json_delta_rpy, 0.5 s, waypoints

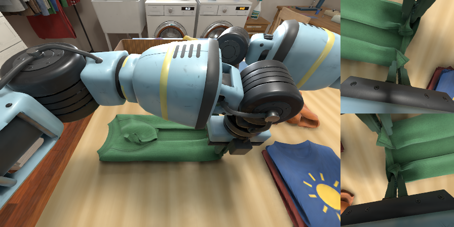R 522 -129 840, -10 -1 -99, -2 100 0, 5. L 408 -132 839, 10 0 -100, 1 -100 0, 7. Base. Camera 232 1 1174, 67 1 -74, 2 -100 0

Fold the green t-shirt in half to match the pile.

{"right": {"position": {"x": -0.1, "y": 2.5, "z": 51.0}, "rotation": {"roll": -0.3, "pitch": 0.0, "yaw": 0.0}, "grip": 0.00}, "left": {"position": {"x": 0.8, "y": 3.4, "z": 49.5}, "rotation": {"roll": 0.0, "pitch": 0.1, "yaw": 0.0}}, "base": {"forward": 0.0, "left": 0.1, "turn_left": 0.0}}
